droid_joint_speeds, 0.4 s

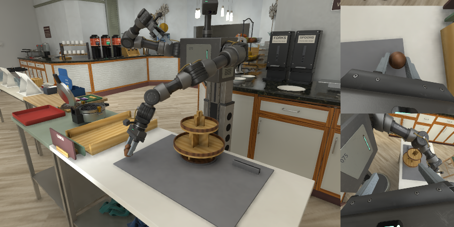R joints 102 43 -41 131 -64 39 -86, 330 -93 554, -10 78 -62, 89 34 29, 110. L joints 80 6 -118 43 -37 -3 -54, 770 152 53, 50 -8 -86, -15 -99 0, 41. Torso joints 793. Base. Camera 1197 986 561, -60 -73 -33, -77 64 -2

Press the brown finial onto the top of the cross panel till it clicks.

[0.00, 0.00, 0.00, 0.00, 0.00, 0.00, 0.00, 0.00, 0.01, 0.01, 0.01, 0.03, -0.01, -0.01, 0.01, 0.72, 0.000, 0.000, 0.000, 0.000]
